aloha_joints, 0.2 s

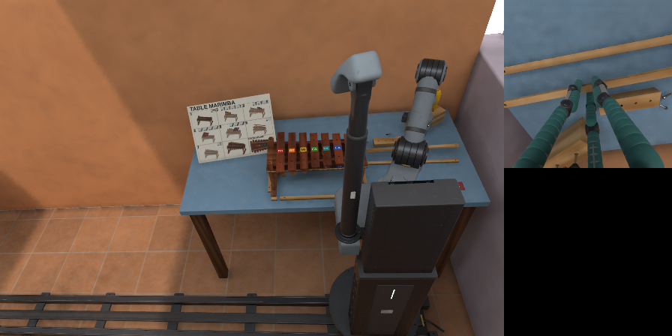R joints 27 -5 41 114 -8 30 -60, 515 -203 46, -1 0 -100, -50 86 1, 24. Torso joints 745. Base. Camera -740 295 1329, 67 15 -73, 6 -99 -15
[0.476, -0.087, 0.712, 1.992, -0.141, 0.518, -1.040, 0.19, 0.745, 0.000, 0.000, 0.000]

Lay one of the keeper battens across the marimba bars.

[0.388, -0.118, 0.618, 2.001, -0.176, 0.661, -0.955, 0.00, 0.745, 0.000, 0.000, 0.000]
